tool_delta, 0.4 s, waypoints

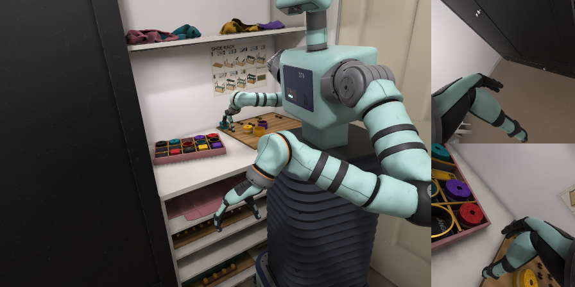R 28 508 1380, 0 100 0, -50 0 87, 70, tips 12 -2 105, 18 81 105, 3 80 105. L 17 428 508, 0 100 0, 97 0 24, 81, tips 13 10 103, 18 -89 104, 3 -90 105. Base. Camera 590, -4 40 92, 100 9 0

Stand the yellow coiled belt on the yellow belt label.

R450506500500499534499t500500500i500500500m500500500 L500500500 B500501500
